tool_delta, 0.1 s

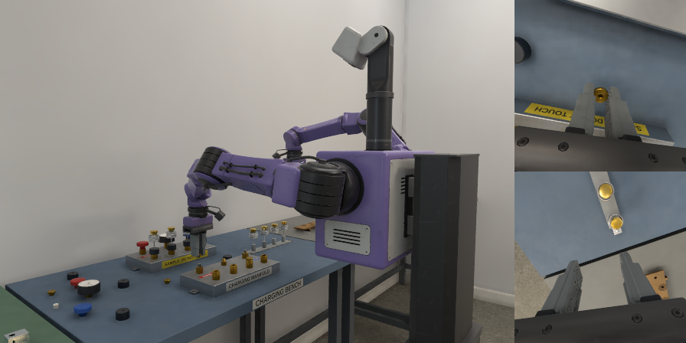R 153 168 1578, 0 100 0, -63 0 78, 50. L -198 351 1261, -1 100 1, -61 0 -79, 18. Base. Camera 405, 0 6 100, 100 0 0

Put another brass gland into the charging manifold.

R501499499500500500500 L553512468500501500482 B500500500
